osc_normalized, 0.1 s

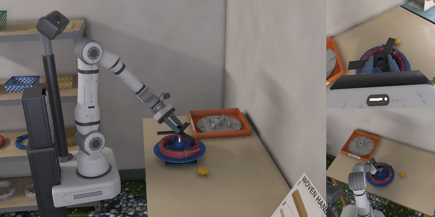R 474 0 158, 58 -50 -64, -65 -76 -1, 39. Base. Camera 45 -1660 1002, 19 90 -40, 97 -23 -4

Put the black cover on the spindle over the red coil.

[0.002, 0.002, 0.001, 0.000, 0.000, 0.000, 0.46, 0.000, 0.000, 0.000]
